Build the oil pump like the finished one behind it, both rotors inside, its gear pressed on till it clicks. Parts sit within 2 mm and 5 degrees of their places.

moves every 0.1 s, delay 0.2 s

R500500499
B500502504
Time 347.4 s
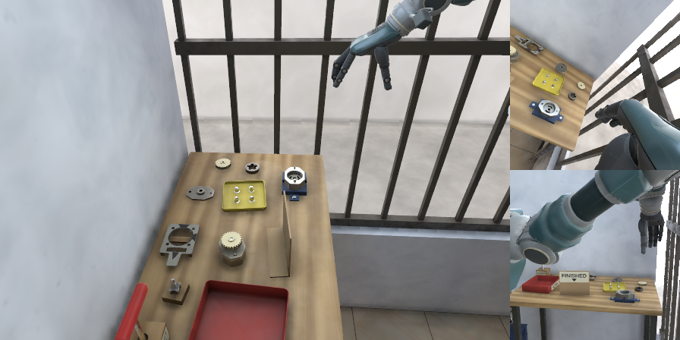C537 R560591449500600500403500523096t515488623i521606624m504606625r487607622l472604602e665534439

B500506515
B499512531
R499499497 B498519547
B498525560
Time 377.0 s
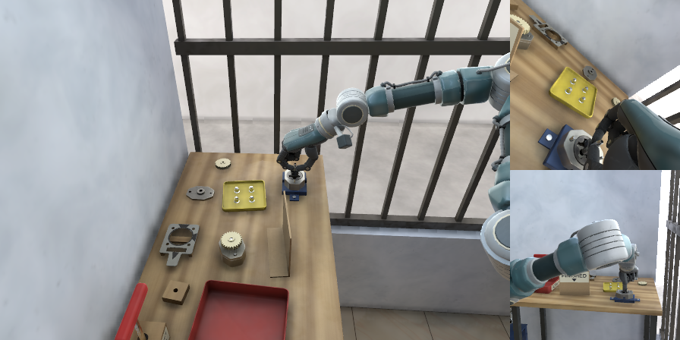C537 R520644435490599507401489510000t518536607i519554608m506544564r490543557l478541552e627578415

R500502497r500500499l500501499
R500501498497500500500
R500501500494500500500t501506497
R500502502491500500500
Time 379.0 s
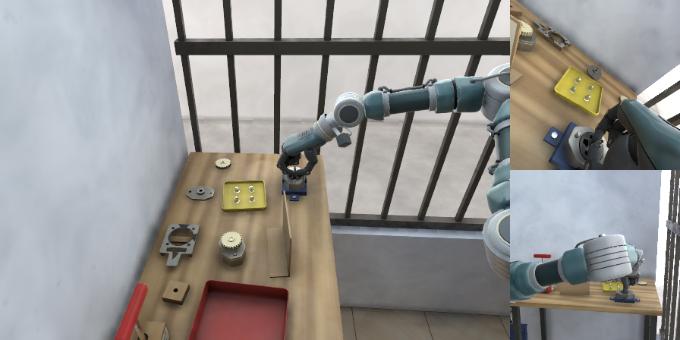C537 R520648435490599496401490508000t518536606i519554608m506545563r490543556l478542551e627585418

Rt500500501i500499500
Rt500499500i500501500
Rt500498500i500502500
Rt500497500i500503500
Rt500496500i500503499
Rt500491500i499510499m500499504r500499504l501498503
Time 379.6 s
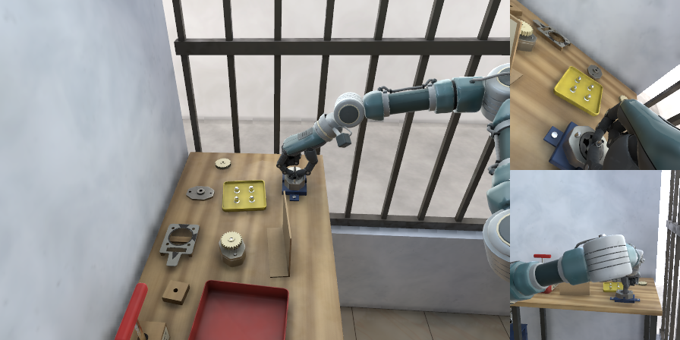C537 R520648435490599496401490508001t518534606i519555608m506545563r490543556l478542551e627585418

Rt498484500i498514500m500500506l500499503
Rt496478502i498517500m500500506r500497504l501498506
Rt495476508i497517506m500500506r500499505l500499503
Rt497480509i498512506m500499505r500499505
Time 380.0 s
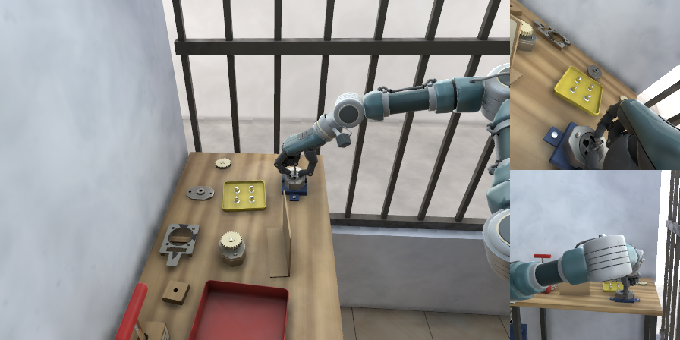C537 R520648435490599496401490508014t517526605i518565608m506545567r490542559l478541553e627585418

R501504499500500500500t499484508r500500504l500500502
Rt501498503
Rt501508499r500500502
Rt501510497r500500501l501500502
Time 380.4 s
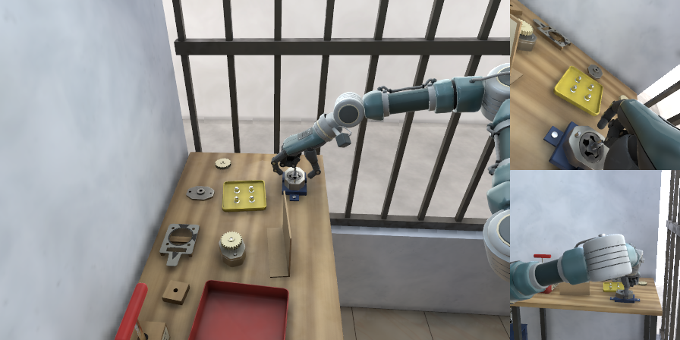C537 R520649435490599496401491508047t513501615i515583614m506544573r490540564l478540556e627585418

R500498499m500500501
R500495499
R500489499
R495482498499503500500
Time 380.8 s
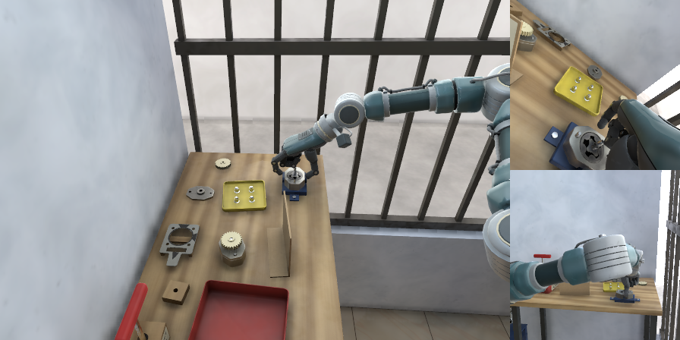C537 R520648435490599496401490508038t515510613i515583614m506544574r490540566l479540559e627585418

R488474498498509500500e488479495
R476473497497517500500e474464491
R464480495495525500500e460459490
R454489493494530500500e448463490
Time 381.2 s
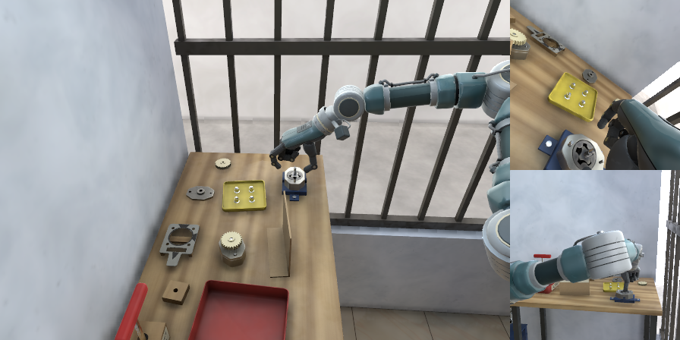C537 R518642435489599495401490513037t515511613i515583614m506544575r490540566l479540559e626581417

R451496492493532501500e439464486
R450498492494533502500e435467481
R451500491494533503500e433473478
R451500492494533504500e434483477
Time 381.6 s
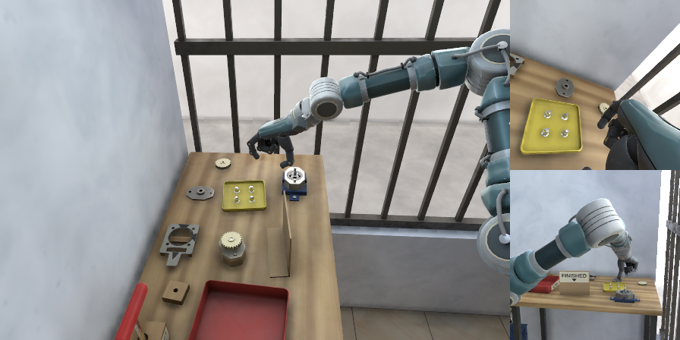C537 R502636434488599492413493549038t515511613i515583614m506544575r490540566l479540559e607565412

R452500493494533505500
R452500493495534506500
R453502492495534506500
R454506492496533506500e441518482
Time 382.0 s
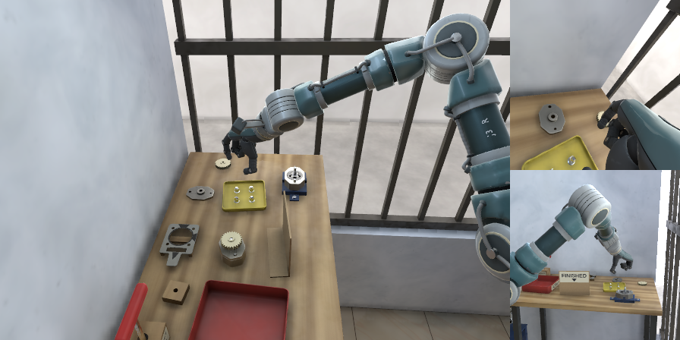C537 R482636431481598492444496583038t515511613i515583614m506544575r490540566l479540559e581557403

R457513493496533506500
R466523494497530506500e446528481
R479532494498525506500e458528486
R492529497499517504500e474523493
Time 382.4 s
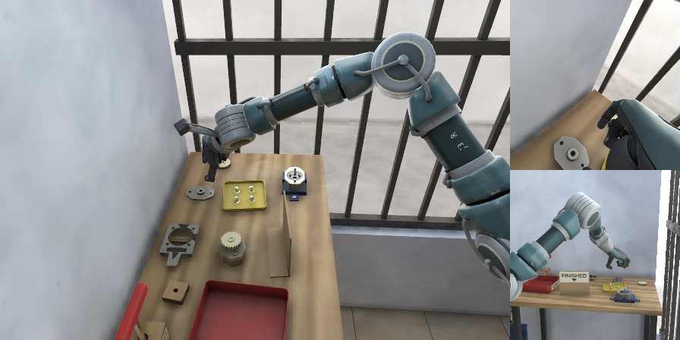C537 R463639429471596498487499599038t515511613i515583614m506544575r490540566l479540559e557562395

R499516499500509502500e487514498
Re495506500
hold
hold
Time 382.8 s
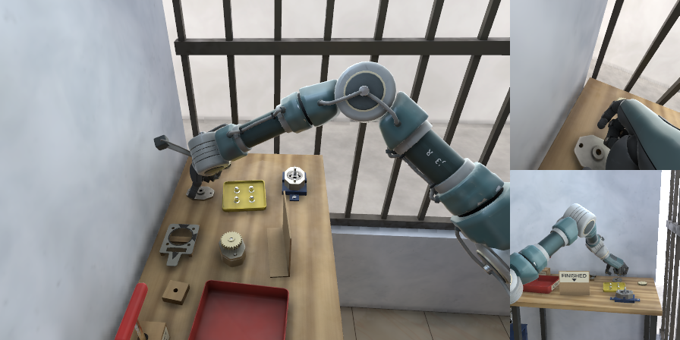C537 R456649428466594504514500599038t515511613i515583614m506544575r490540566l479540559e546570391

hold
hold
R502499500
R502498500
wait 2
R502499499
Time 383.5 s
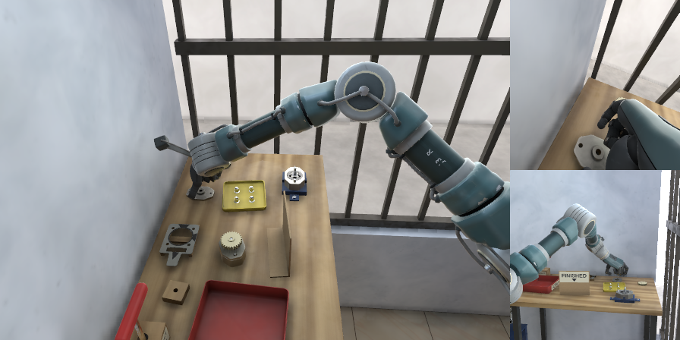C537 R457649429466594505514500599038t515511613i515583614m506544575r490540566l479540559e546570391

hold
R502500500
R503506501
R505513501
R505517501
R503515500
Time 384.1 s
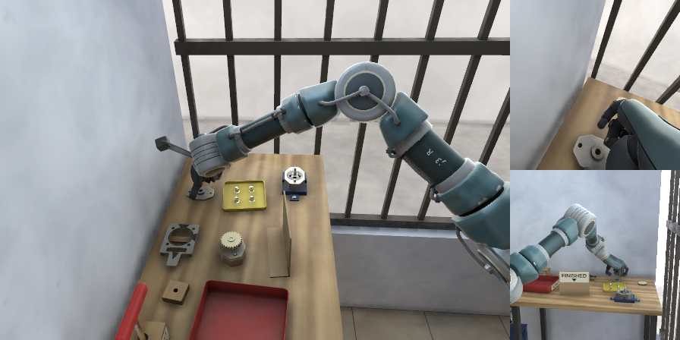C537 R457651429466594505514500599038t515511613i515583614m506544575r490540566l479540559e546570392

R502509500500500501500
hold
Rt500500501
hold
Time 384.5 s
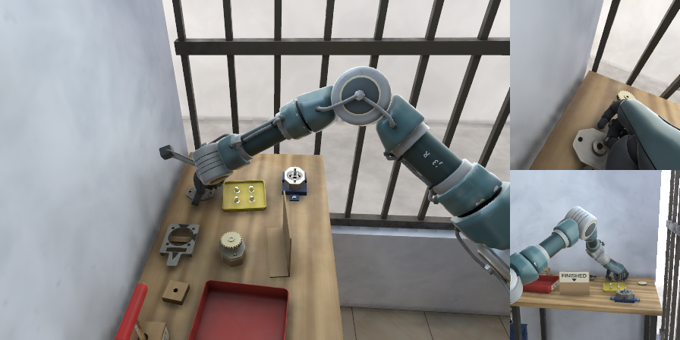C537 R458655429466594505514500599037t515511612i515583614m506544575r490540566l479540559e545572392

hold
R501502499t501505494i501495494
R501504499
R501504500t501505495i501496495
R501502499500501500500t500505498i500496499
Rt500501500i500499500
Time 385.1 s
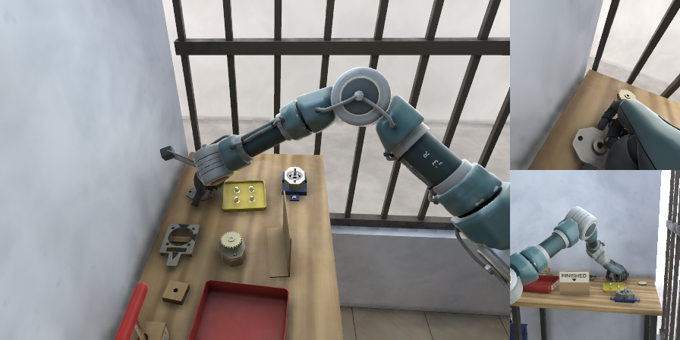C537 R458657429466594505514500599031t516515608i516578609m506544575r490540566l479540559e544573392

Rt499503500i500497500m500500498r500500498l500500499
Rm500500497r500500497l500500497
Rt500504499i501495498m500500497
Rm500500497r500500497l500500498
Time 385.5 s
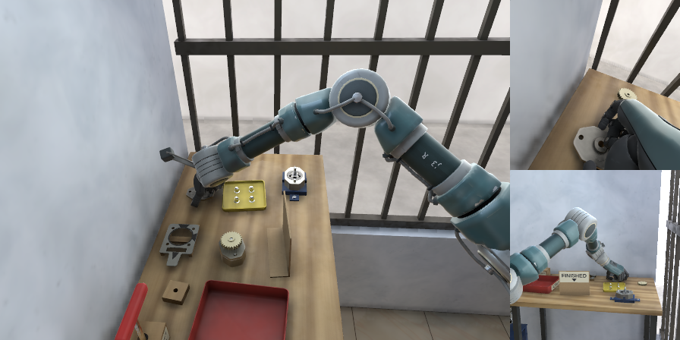C537 R458657429466594505515500599029t516517607i516578608m506544573r490540565l479540559e544573392

hold
R502496500i500495499m500500497r500501498l500501498
R502490500500499500500
R507480501500493500500t500505499i501494499m500500497r500501498l500501498
R514474501501486500500t500506499i501493499m500500497r499501498l500500498e528483514
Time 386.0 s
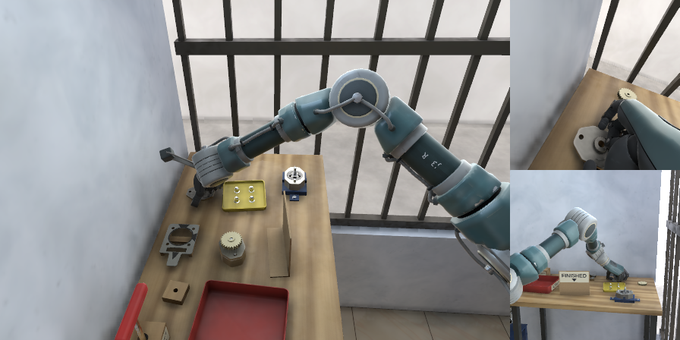C537 R458657429466594505515500599028t517517607i516578607m506544569r490540561l479540556e544573392

R528474503500477501500e546480525
R538479504500471501500t500508498i501491498m500501498r500501498l500501498e560483532
R545486505500467501500e567490535
R545490504500467501500m500501498r500501498e565495529
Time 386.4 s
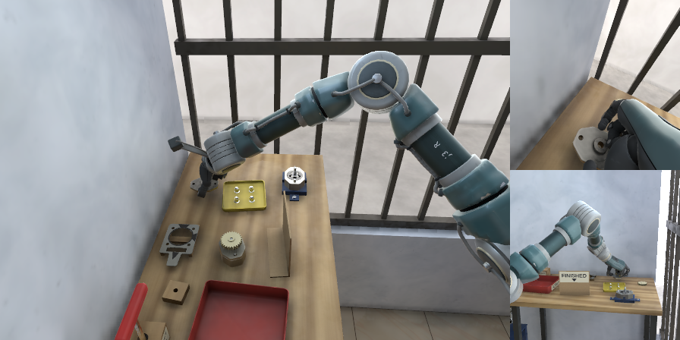C537 R463649430465594499497500600028t516517607i516577608m507544566r490542559l478541553e555566397

R543492504500468501500e560499523
R541492504500470500500e556506520
R540493505500472500500
R538494506500474500500
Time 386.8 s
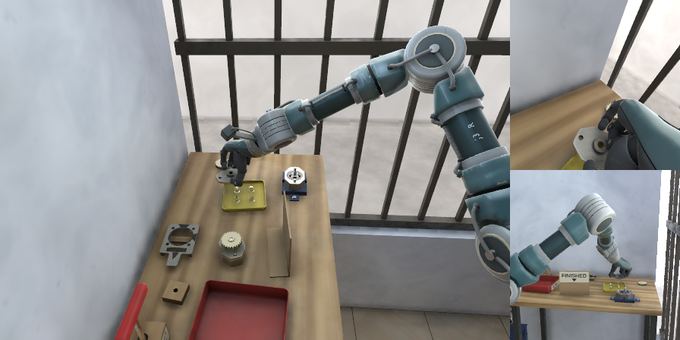C537 R480645431468593483454500589029t517517607i516577608m507545564r490543557l478542552e582563408

R537495505500474500500
R536495504500473500500
R536495503500471500500
R538494503500470499500
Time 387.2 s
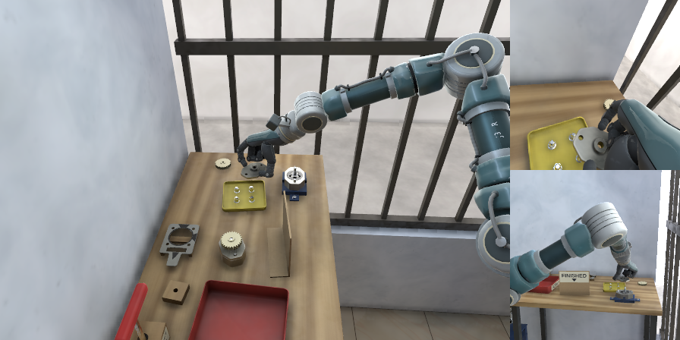C537 R495642432476593472425500566029t517517607i516577608m507545563r490543557l478542552e604572417

R541494502499468499500
R540497502499471500500
R535500502499476500500
R523501501500485500500
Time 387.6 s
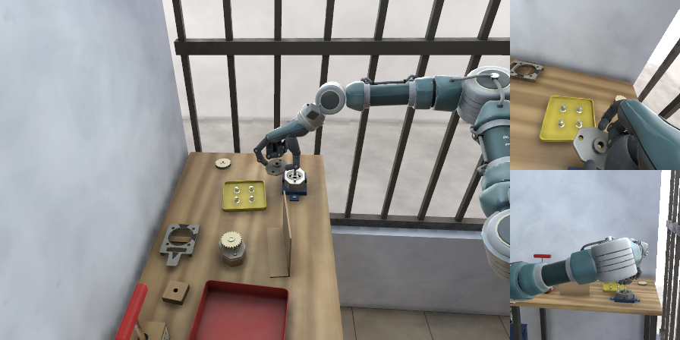C537 R511640433489592464405500530029t517517607i516577608m507545563r490543557l478542552e619590422

R510500500
hold
R500499500501500499500
hold
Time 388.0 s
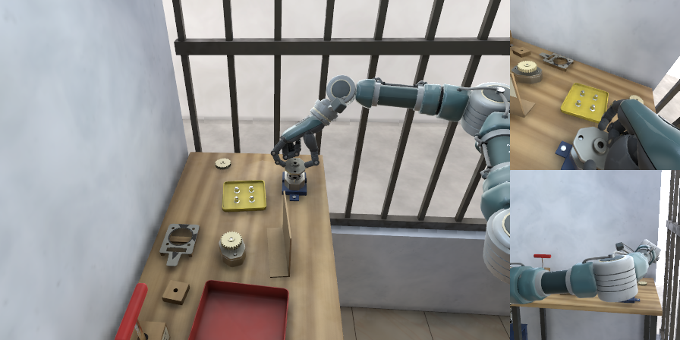C537 R521640433496592461400499507029t517517607i516577608m507545563r490543557l478542552e624597423

hold
R500501498503500500500
R501502498506501501500
R501504498
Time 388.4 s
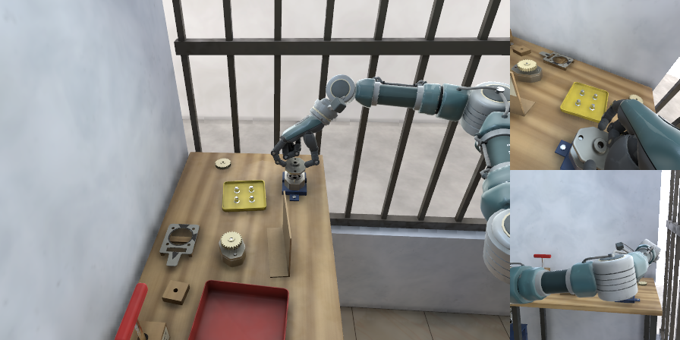C537 R521640433497592462400500507029t517517607i516577608m507545563r490543557l478542552e623597423

R501507498
R499508499
R498506499
R500502499
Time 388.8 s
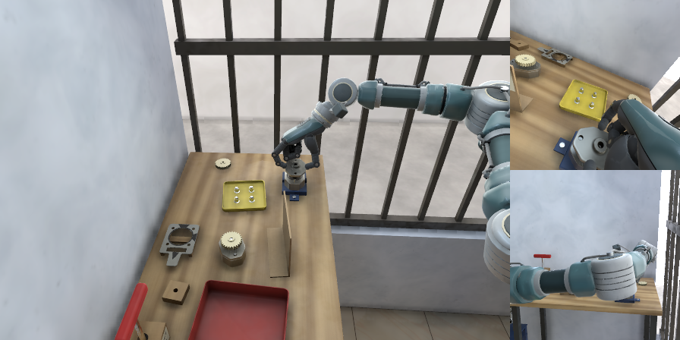C537 R521642433496594467400498508029t517517607i516577608m507545563r490543557l478542552e625596422

R503501498
R502501498
R500501499
R499502499
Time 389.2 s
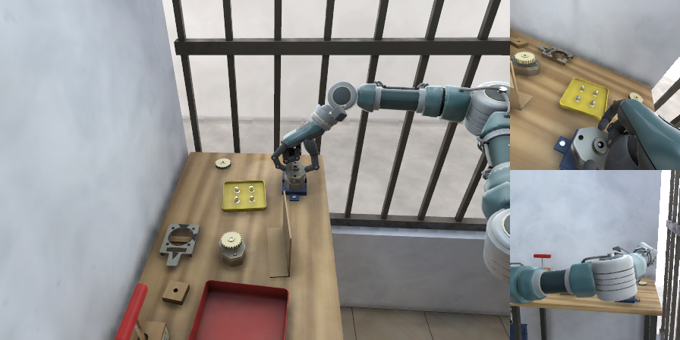C537 R521644433496594466400498508029t517518607i516577608m507545563r490543557l478542552e625597422

R500503499
hold
hold
R500499499
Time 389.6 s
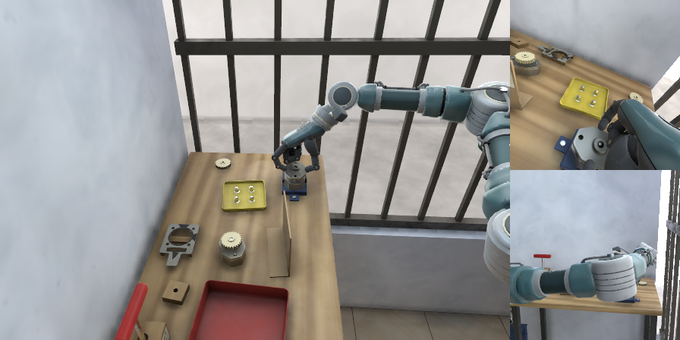C537 R521644433495594466400498508029t517518607i516577608m507545563r490543557l478542552e625597422

R500497499
R500496499
hold
hold
hold
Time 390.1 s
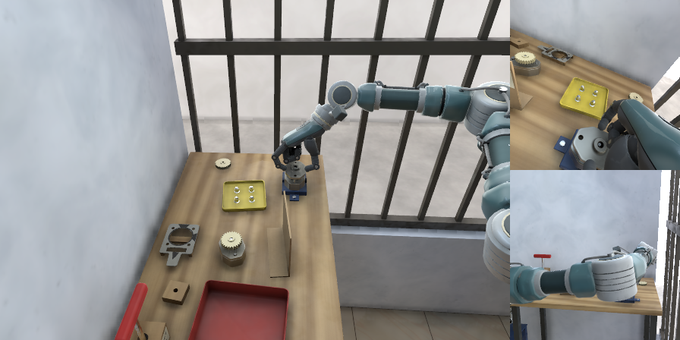C537 R521643433496594466400499508028t517518607i516577608m507545563r490543557l478542552e625597422

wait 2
R499500499
hold
R499500498
hold
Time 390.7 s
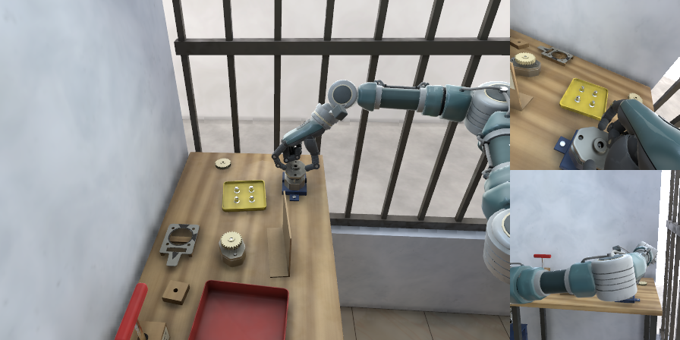C537 R521643433496594466400498508028t517518607i516577608m507545563r490543557l478542552e625596422

hold
hold
R500501499500499501500
R499502499
R498502499501499501500
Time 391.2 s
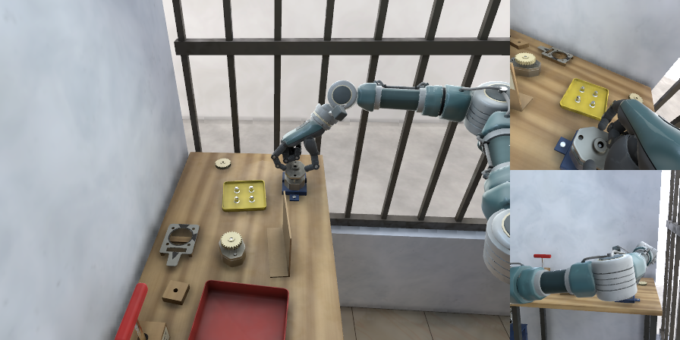C537 R521643433496594466400498508028t517518607i516577608m507545563r490543557l478542552e625596422

R498502498
R500501498
R503501498
R502501499
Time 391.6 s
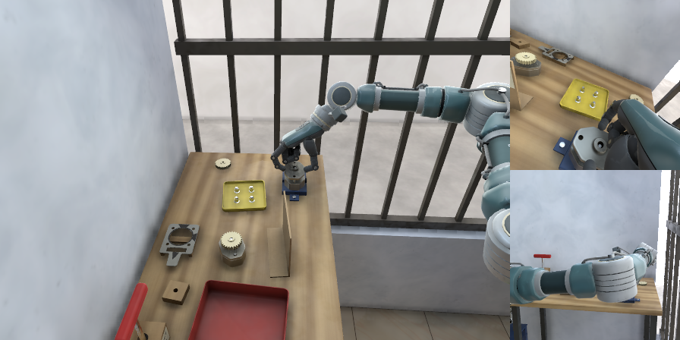C537 R520644433495594467400497506029t517518607i516577608m507545563r490543557l478542552e625597422

R500501499
R498501499
R499501499
hold
